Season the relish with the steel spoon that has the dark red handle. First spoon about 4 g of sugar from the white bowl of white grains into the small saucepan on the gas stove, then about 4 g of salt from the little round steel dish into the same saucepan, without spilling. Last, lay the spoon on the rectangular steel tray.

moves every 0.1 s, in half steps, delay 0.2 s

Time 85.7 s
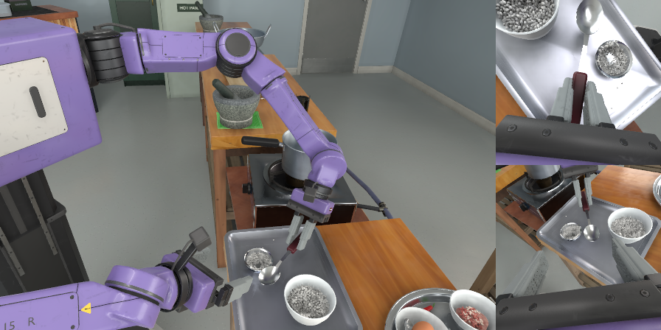C533 R494623351552554566578500438094e396563279 L534652389468584457421500561020e495553446

L498532500
L498518500
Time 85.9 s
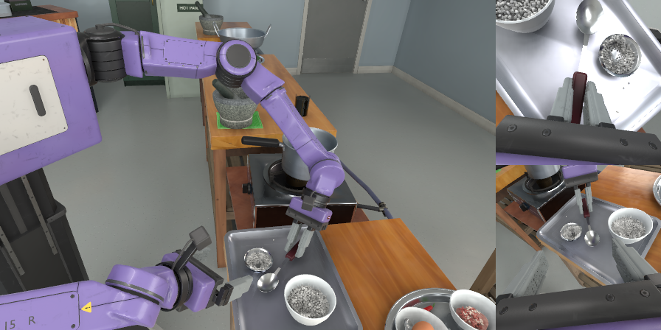C533 R494623352552554566578500438094e396563279 L533656389468584457420501561020e495555445

hold
hold
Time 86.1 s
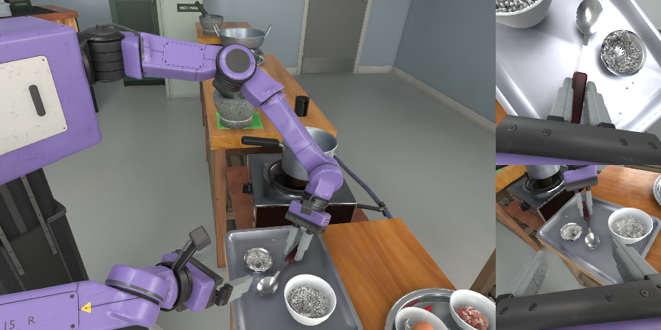C533 R494623352552554566578500438094e396563279 L533658389468584457420500560020e495557444

hold
hold
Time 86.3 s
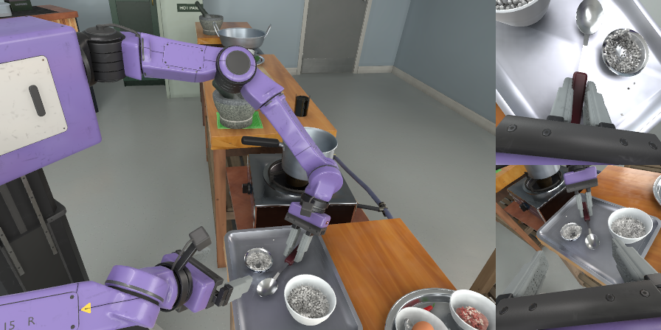C533 R494624351552554566579500438094e396563279 L533659389468584457420500560020e495558444

L500500500500500500520
hold
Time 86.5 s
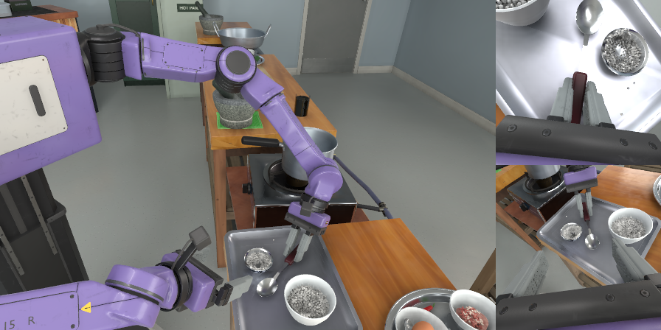C533 R494623352552554566579500438094e396563279 L533659389468584457420500560020e495558444

hold
hold
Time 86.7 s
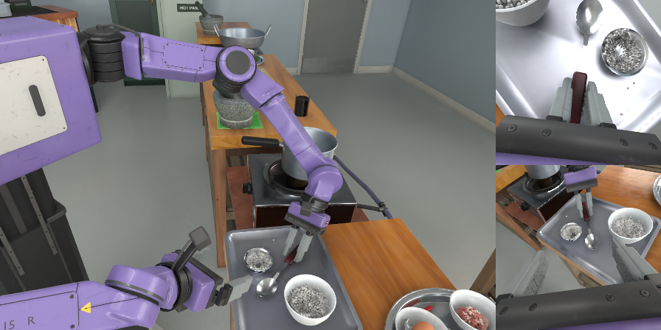C533 R494623351552554566578500438094e396563279 L533659389468584457420500560040e495558444

hold
hold
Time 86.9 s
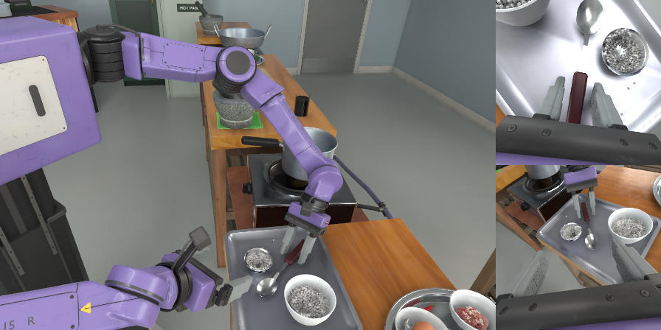C533 R494623352552554566578500438094e396563279 L533659389468584457420500560040e495558444

L500496500
L500482500
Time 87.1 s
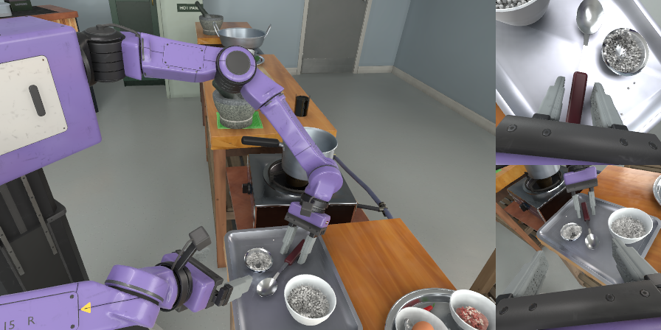C533 R494623352552554566578500438094e396563279 L533659389468584457420500560040e495558444

L502460502
L505428507
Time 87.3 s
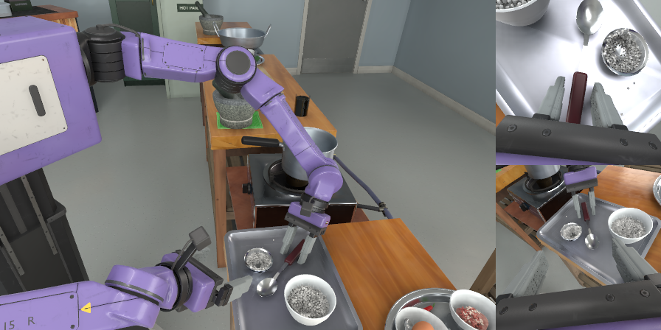C533 R494624352552554566579500438094e396563279 L533658389468584457420500560040e495558444

L507402509
L512384516
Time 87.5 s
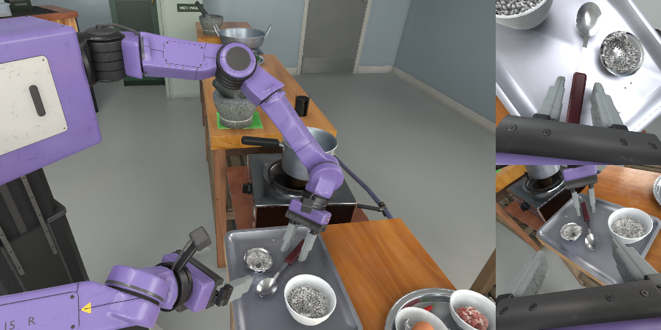C533 R494624352552554566579500438094e396563279 L533655389468584457420501560040e495556445

L513374520
L516374525
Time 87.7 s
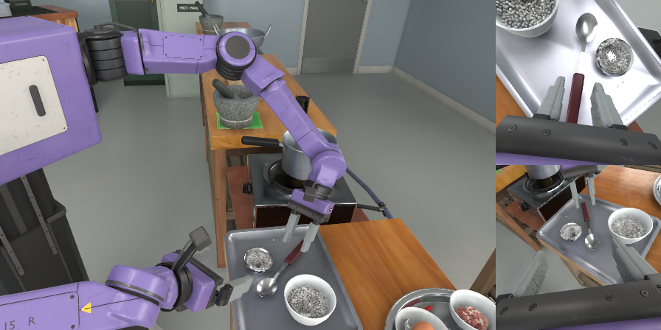C533 R494624352552554566579500438094e396563279 L534647390468585457420501560040e494551448

L516378525
L515402521
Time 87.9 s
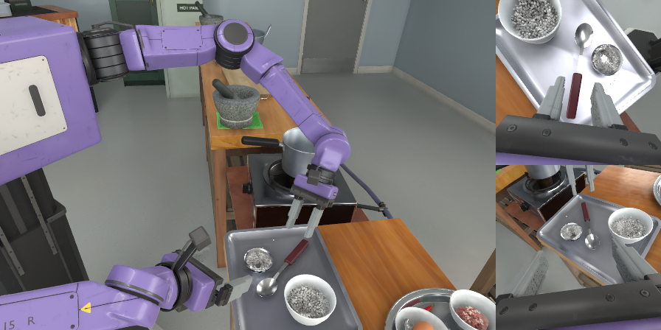C533 R494623352552554566579500438094e396563279 L535636392469585457420501560040e493546453

L510426514502500502500
L505460509
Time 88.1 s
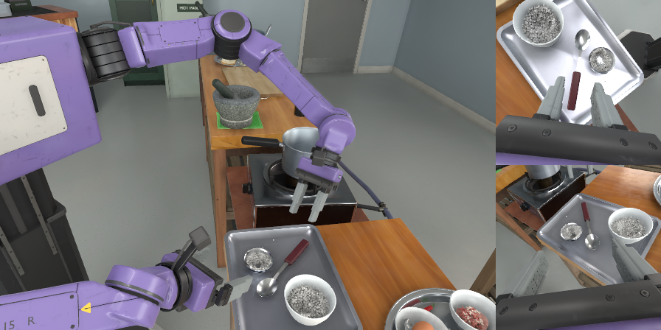C533 R494623352552554566579500438094e396563279 L537626394469585457420501560040e492541457

L502482502
hold
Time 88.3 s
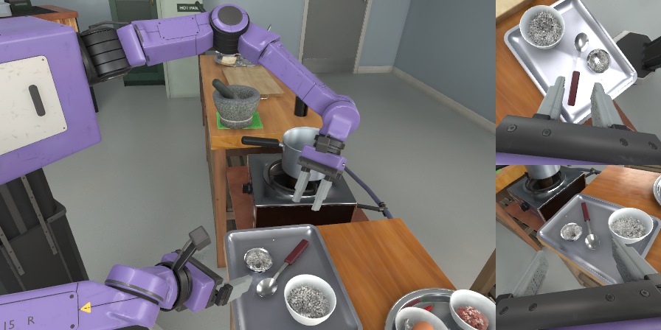C533 R494623352552554566579500438094e396563279 L538619396468585457420501560040e490538459

L500498500
hold
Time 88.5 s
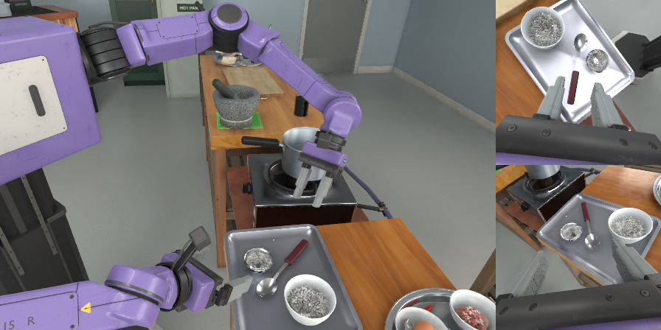C533 R494623352552554566579500438094e396563279 L538619396468585457420500560040e490537459

hold
hold
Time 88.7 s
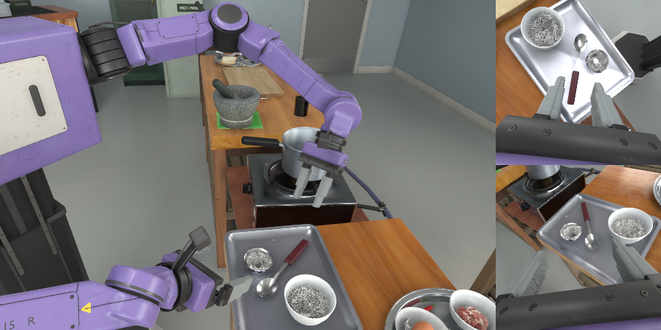C533 R494624352552554566579500438094e396563279 L538619396468585457420500560040e490537459

hold
hold
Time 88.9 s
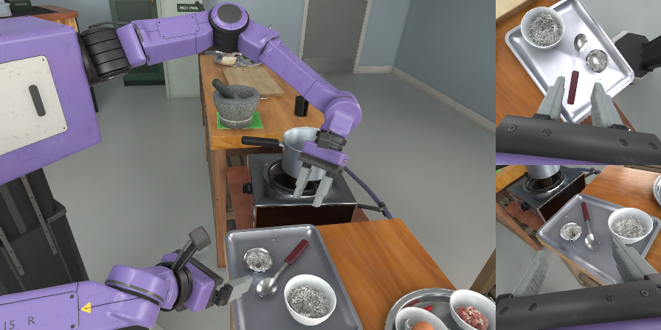C533 R494623352552554566579500438094e396563279 L538619396468585457420500560040e490537459

hold
hold
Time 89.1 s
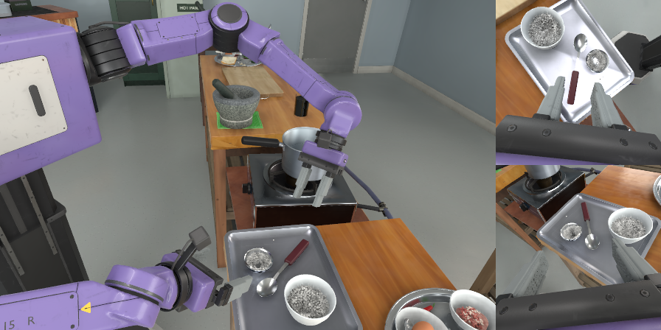C533 R494623352552554566579500438094e396563279 L538619396468585457420500560040e490537459

hold
hold
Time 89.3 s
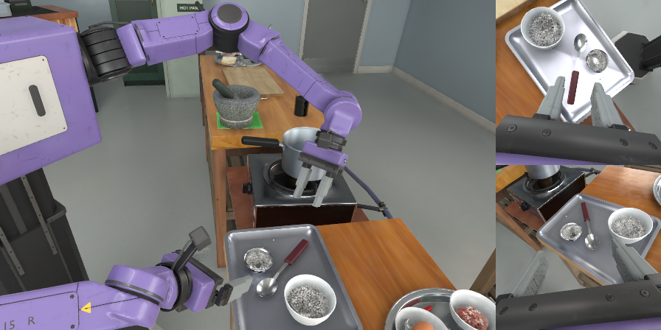C533 R494623352552554566579500438094e396563279 L538619396468585457420500560040e490537459

hold
hold
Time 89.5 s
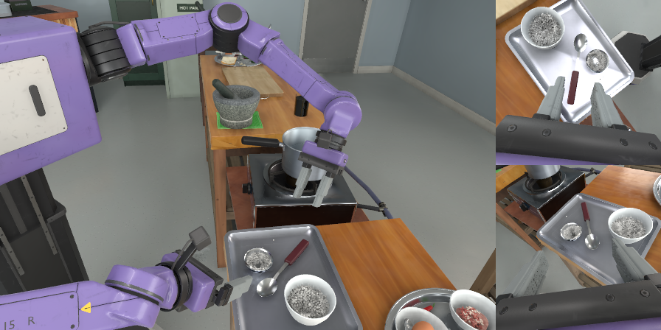C533 R494623352552554566579500438094e396563279 L538619396468585457420500560040e490537459

hold
hold
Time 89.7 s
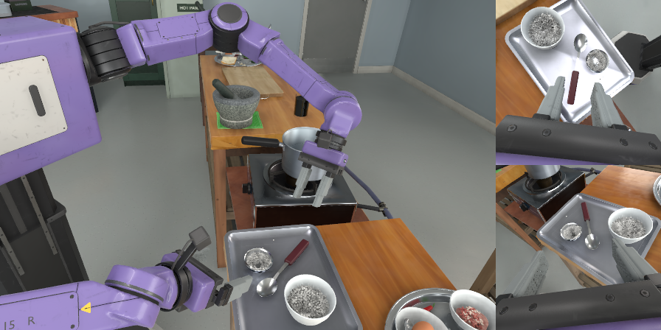C533 R494623352552554566579500438094e396563279 L538619396468585457420500560040e490537459

hold
hold
